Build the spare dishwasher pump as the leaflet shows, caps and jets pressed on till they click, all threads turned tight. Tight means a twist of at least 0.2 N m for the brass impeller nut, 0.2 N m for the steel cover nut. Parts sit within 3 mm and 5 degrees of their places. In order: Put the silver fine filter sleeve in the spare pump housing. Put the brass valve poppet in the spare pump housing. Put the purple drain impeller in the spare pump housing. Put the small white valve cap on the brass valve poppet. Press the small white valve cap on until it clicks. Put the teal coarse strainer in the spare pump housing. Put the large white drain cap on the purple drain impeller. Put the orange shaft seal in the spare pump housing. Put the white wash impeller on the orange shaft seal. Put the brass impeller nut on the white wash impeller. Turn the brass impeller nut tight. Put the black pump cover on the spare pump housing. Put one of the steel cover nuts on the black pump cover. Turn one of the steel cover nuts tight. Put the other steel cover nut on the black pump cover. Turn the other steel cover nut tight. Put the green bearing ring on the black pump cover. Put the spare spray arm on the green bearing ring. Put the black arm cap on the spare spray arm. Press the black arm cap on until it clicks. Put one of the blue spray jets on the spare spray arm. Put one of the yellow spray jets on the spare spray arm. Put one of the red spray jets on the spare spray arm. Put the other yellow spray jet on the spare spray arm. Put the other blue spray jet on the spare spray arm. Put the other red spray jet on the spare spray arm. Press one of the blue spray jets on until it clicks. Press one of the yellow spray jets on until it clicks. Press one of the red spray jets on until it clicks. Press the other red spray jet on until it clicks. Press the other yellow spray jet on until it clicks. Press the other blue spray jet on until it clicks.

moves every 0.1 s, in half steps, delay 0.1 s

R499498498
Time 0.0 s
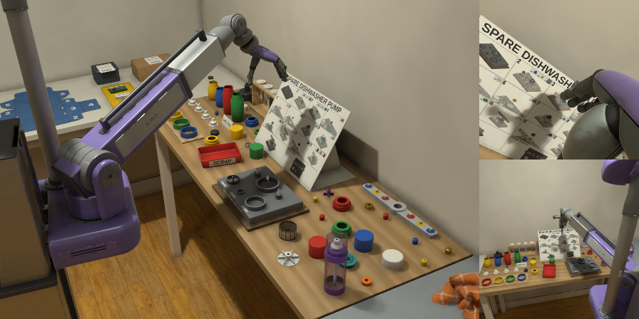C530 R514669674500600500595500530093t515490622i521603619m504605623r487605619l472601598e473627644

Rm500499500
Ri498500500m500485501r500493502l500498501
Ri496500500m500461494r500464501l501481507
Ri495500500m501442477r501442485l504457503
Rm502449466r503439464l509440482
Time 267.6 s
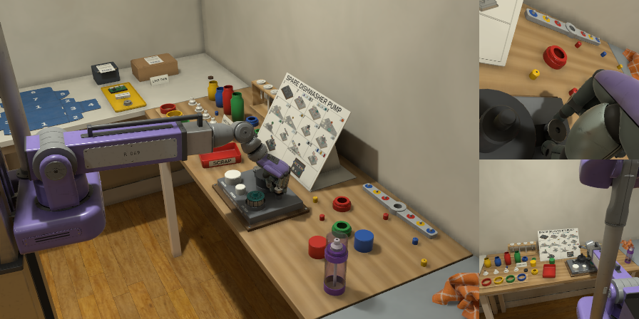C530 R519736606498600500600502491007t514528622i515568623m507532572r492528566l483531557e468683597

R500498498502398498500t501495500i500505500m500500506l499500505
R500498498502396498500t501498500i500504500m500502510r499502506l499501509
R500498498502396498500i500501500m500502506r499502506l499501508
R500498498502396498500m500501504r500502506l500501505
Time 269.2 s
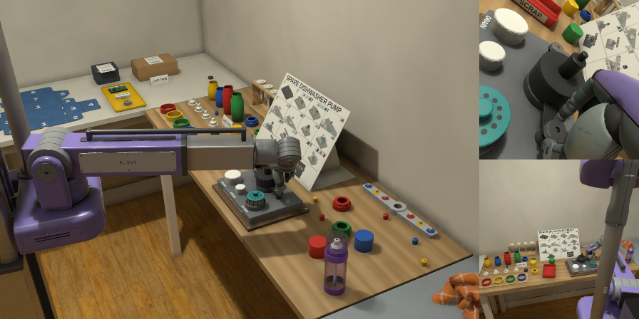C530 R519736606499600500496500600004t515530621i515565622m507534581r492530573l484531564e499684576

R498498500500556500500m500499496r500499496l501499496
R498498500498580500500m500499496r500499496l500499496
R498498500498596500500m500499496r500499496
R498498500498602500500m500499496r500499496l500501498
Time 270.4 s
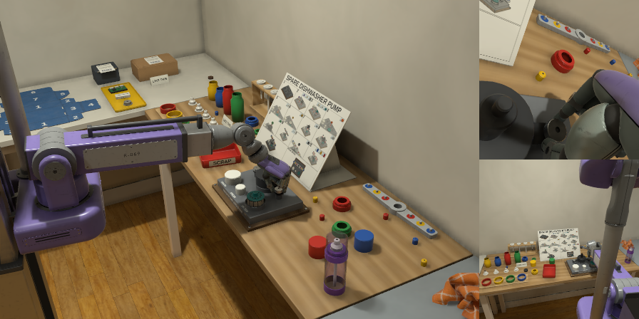C530 R519736606499600501595502470004t515530621i515566623m507532570r492529564l483531556e468683602

R500496498498538500500t501500500i500501500m500500501r500500501
R500498498498492500500t501500500
R498498498500450500500t502500500i500501500
R498498498500420500500t501500499
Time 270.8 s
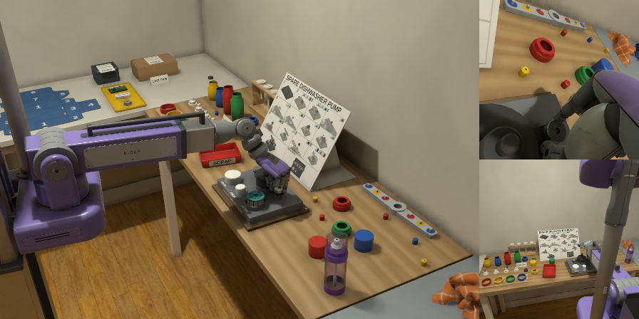C530 R519736606499600500595501468006t515528622i515567623m507532571r492529566l483531556e469683603

R498498498500404500500t501499499i500502499
R498498498502400498500
R499498496502398498500t500499500
R501498496502396498500
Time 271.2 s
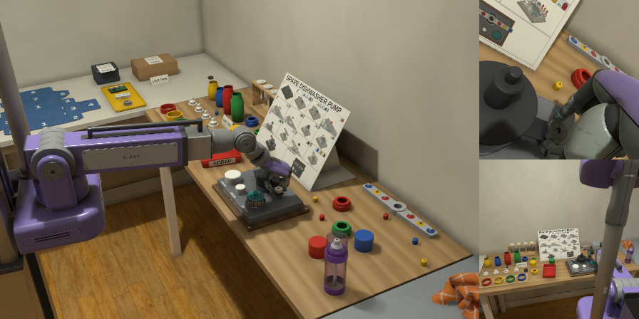C530 R519736606499600499594501535008t516527621i515569623m507532571r492529566l483531556e470683587

R500498498502398500500t500499500m500500502r500500501l500500502
R500498498504398501500t500497501i500501500m500500506r500500505l500499505
R500498498504396501500t499501501i500495499m499504515r499503512l499501514
R500498498504396501500t499503501i500493499
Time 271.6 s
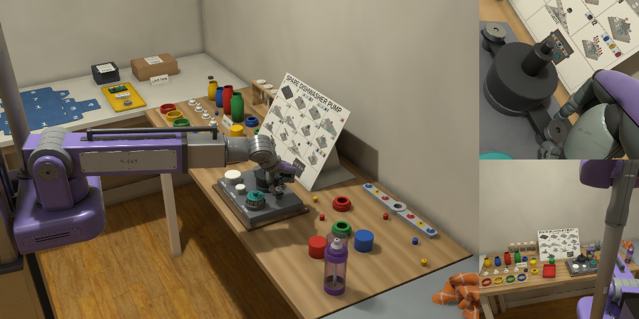C530 R519736606499600499547501588010t515526622i515568623m507533578r492529571l483531562e484684577

R500498500502406500500t499505500i500495499
R500498500502426500500t500505500i500503500
R498498498502452502500t500501499i500502500
Rt501508498i501495500m500500499r500499498l501500500
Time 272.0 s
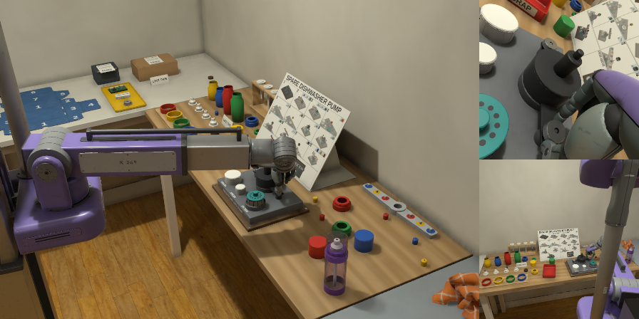C530 R519736606500600500497500600008t515529622i515568623m506536586r491532578l482532570e499684576

Rt501514495i502487498m500498496r500499496l501499497
Rt501518494i502482496l501499496
Rm500498496r500499496l502499496
R498498500500502500500t501518494i502483496m501498496r500499496l502500496
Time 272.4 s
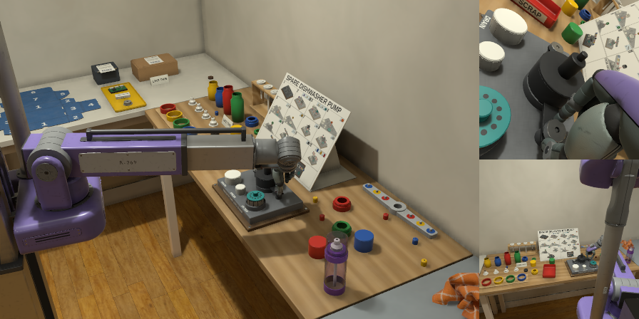C530 R519736606499600500495499600004t515531622i515565623m506535583r491531575l483531566e500684576

R498498500500518500500i503483496m501499496r500499496l501500496
R498498500500540500500m500499496r500499496l501499496
R498498500498570500500m500499496r500499496l500499496
R498498500498590500500t504518493m500499496r500499496l500500497
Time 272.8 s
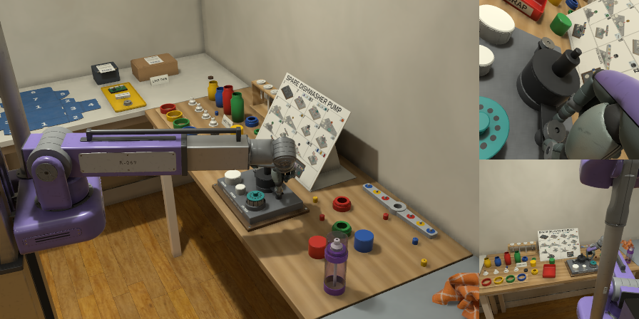C530 R519736606499600500521500598003t514531622i516565623m507533578r492529571l484530561e493684576

R498498500498600500500m500499496r500499496l500500498
R500498498498602498500m500499496r500499496l500501498
R498498498498602498500
R498498500498602498500m500500497r500500496
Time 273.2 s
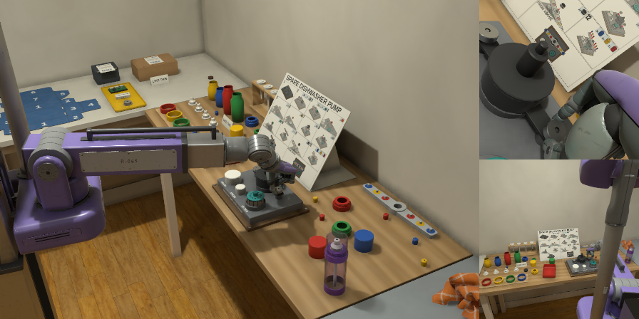C530 R519736606498600500580501561002t514531621i516565623m507532573r492528567l483531557e475683582

R498498500498602500500
R500498500498602500500
R500498500498602500500
R500498500496598499500t504513496i501487497m500500499
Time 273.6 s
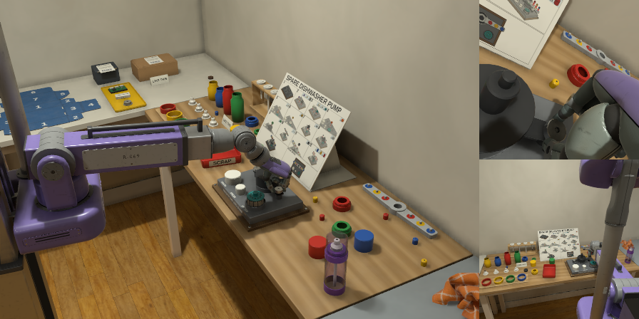C530 R519736606498600501600502494002t514531621i516565623m507532571r492528565l483531557e468683596

R500496500496584499500t501505499i500496499r500500499
R500496498496558499500t500499500i500501500m500500501r500500501
R498498498498514500500m500500501r500500501
R498498498500472500500i500501500r500500499
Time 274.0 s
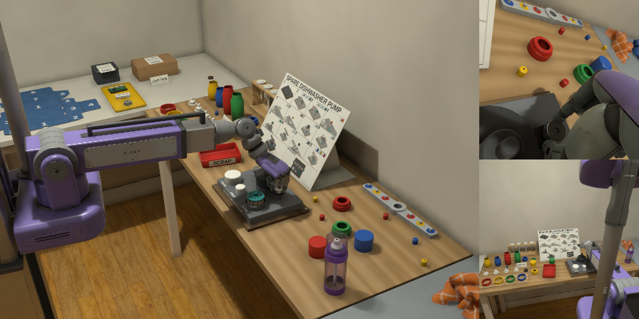C530 R519736606499600501590501456005t513529622i516566623m507532571r492528566l483531557e469683605

R498498498500434500500t501500499i500501500r500500499
R500498498500412500500t500498499i500503500
R498498498500400500500t500494500i500505500m500501503r500500503l500500503
R498498498502396500500t500494500i499505500m500502506r500500505l500500504
